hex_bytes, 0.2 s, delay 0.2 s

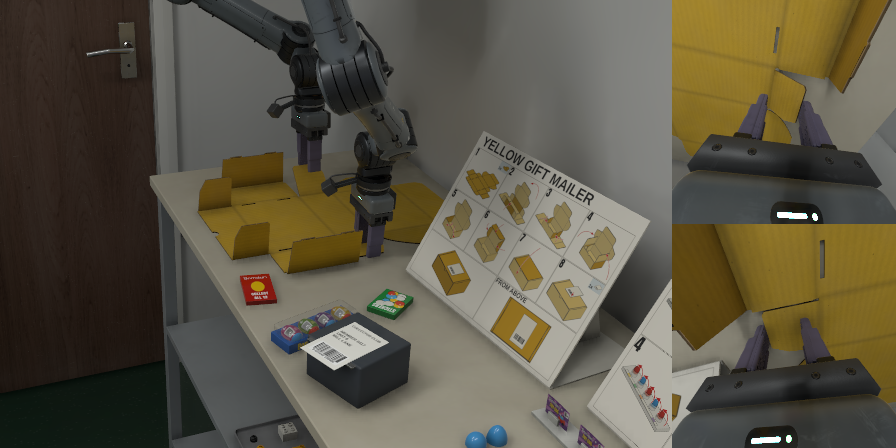R 97 850 1663, -2 100 5, -40 -6 91, 46. L -28 795 1944, 3 100 -8, -41 9 91, 45. Base. Camera 863, 2 44 90, 100 -4 0

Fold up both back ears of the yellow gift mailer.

80080080080080080086E80369A870944815818882800800800
